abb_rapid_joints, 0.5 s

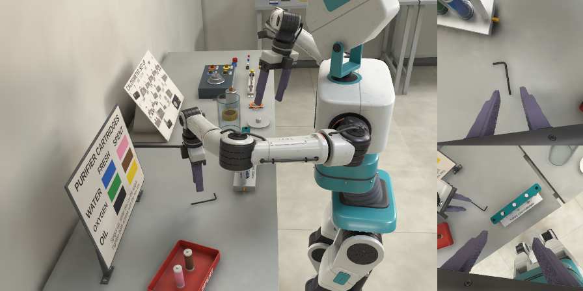R joints 117 24 -67 118 -65 101 -41, 303 -39 333, 22 11 -97, -59 -78 -22, 90. L joints 100 29 -105 85 -80 80 -99, 518 146 92, 1 0 -100, -46 89 -1, 40. Torso joints 380. Base. Camera 136 1225 995, 22 -80 -55, -97 -23 -6
T_ROB_R: MoveAbsJ [117.4,23.8,-67.3,118.2,-64.7,101.3,-40.7], vmax, fine, tool0;
T_ROB_R: g_MoveTo 90.0;
T_ROB_L: MoveAbsJ [100.0,29.2,-105.4,85.3,-80.5,79.9,-98.7], vmax, fine, tool0;
T_ROB_L: g_MoveTo 40.3;
Set_torso [379.9];
Set_base [0.0,0.0,0.0];

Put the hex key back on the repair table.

T_ROB_R: MoveAbsJ [117.3,23.9,-67.4,118.3,-64.9,101.2,-40.7], vmax, fine, tool0;
T_ROB_L: MoveAbsJ [107.9,33.0,-103.0,92.3,-75.1,86.6,-95.8], vmax, fine, tool0;
T_ROB_L: g_MoveTo 90.2;
Set_torso [380.7];
Set_base [-0.1,0.0,0.0];
